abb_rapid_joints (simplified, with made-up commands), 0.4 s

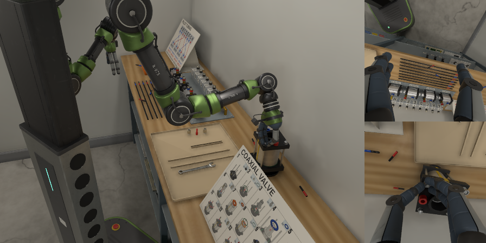R joints 34 16 88 -39 -95 -105, 452 -552 1043, 1 1 -100, 43 90 2, 3, tips 0 -9 146, 12 8 146, -12 13 149. L joints 7 -5 130 -34 -99 -135, 415 320 1135, 0 0 -100, 42 91 0, 126, tips 0 75 145, 12 -74 147, -12 -74 147. Torso joints 830. Base. Camera -518 -900 1780, 65 52 -55, 63 -78 1
T_ROB_R: MoveAbsJ [34.2,16.0,88.0,-38.7,-95.4,-105.5], v10, fine, tool0;
T_ROB_R: g_MoveTo 2.5;
T_ROB_R: Set_thumb [0.0,-9.4,145.6];
T_ROB_R: Set_index [11.5,7.8,146.3];
T_ROB_R: Set_middle [-11.5,12.7,148.8];
T_ROB_L: MoveAbsJ [6.7,-5.5,130.3,-33.6,-99.1,-134.9], v10, fine, tool0;
T_ROB_L: g_MoveTo 126.1;
T_ROB_L: Set_thumb [0.0,75.2,145.4];
T_ROB_L: Set_index [11.5,-74.1,146.5];
T_ROB_L: Set_middle [-11.5,-74.1,146.5];
Set_torso [829.5];
Set_base [0.0,0.0,0.0];

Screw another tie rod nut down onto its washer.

T_ROB_R: MoveAbsJ [36.1,11.7,95.7,-28.6,-79.6,-134.1], v150, fine, tool0;
T_ROB_R: g_MoveTo 0.7;
T_ROB_R: Set_thumb [0.0,-8.8,145.8];
T_ROB_R: Set_index [11.5,8.9,147.4];
T_ROB_R: Set_middle [-11.5,8.2,147.2];
T_ROB_L: MoveAbsJ [6.7,-5.6,130.6,-33.6,-99.2,-134.9], v10, fine, tool0;
Set_base [-0.1,-0.2,0.0];
